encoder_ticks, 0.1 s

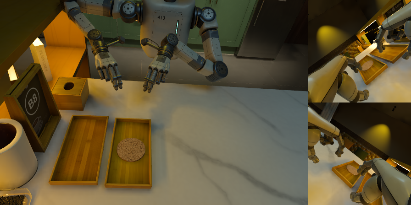R joints 39 98 -57 136 12 -16 80, 420 -207 111, 45 28 -85, 80 29 52, 55, tips 15 12 124, 24 82 125, 6 82 126, -10 41 65, -22 39 58. L joints 50 14 -69 128 -3 -94 64, 419 -76 108, 45 -20 -87, -84 23 -49, 56, tips 15 -11 124, 24 -82 125, 6 -82 125, -10 -40 65, -22 -39 59. Torso joints 423. Camera 1107 -116 628, -75 7 -65, 2 100 9
2490,3165,1405,3598,2189,1869,2961,55,15,12,124,24,82,125,6,82,126,-10,41,65,-22,39,58,2618,2211,1261,3508,2017,984,2779,56,15,-11,124,24,-82,125,6,-82,125,-10,-40,65,-22,-39,59,423

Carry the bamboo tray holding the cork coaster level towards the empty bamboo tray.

2538,3277,1384,3634,2227,1938,2978,55,16,12,125,23,82,125,6,82,126,-10,40,66,-21,39,59,2641,2183,1282,3567,2042,890,2762,56,16,-11,124,24,-82,125,7,-83,125,-10,-40,65,-21,-39,60,423
